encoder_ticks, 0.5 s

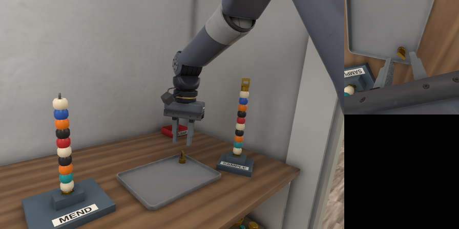R joints 12 50 66 1 65 41, 597 -112 80, 0 1 -100, 81 59 1, 33. Torso joints 440. Base. Camera 104 268 314, 80 -55 -24, -56 -83 4
2187,2611,2796,2059,2786,2520,33,440,0,0,2048

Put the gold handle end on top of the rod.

2192,2638,2798,2050,2752,2501,33,441,0,0,2048
